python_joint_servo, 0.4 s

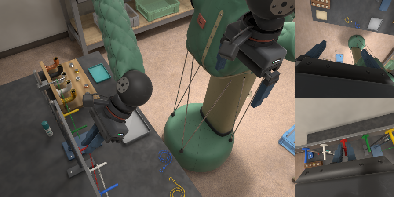R joints 118 -9 -106 78 -105 72 -91, 819 375 1215, 70 4 -71, 6 -100 0, 15. L joints 14 123 14 114 132 -100 28, 485 498 1422, 0 0 -100, 0 -100 0, 110. Torso joints 667. Camera 833 745 1827, -29 -56 -77, -89 46 1
right.servo_j([2.057, -0.159, -1.845, 1.358, -1.827, 1.251, -1.590])
right.gripper.move(0.015)
left.servo_j([0.251, 2.154, 0.241, 1.986, 2.303, -1.751, 0.485])
left.gripper.move(0.110)
torso.move(0.667)

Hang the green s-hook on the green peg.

right.servo_j([2.056, -0.158, -1.845, 1.359, -1.828, 1.249, -1.594])
right.gripper.move(0.034)
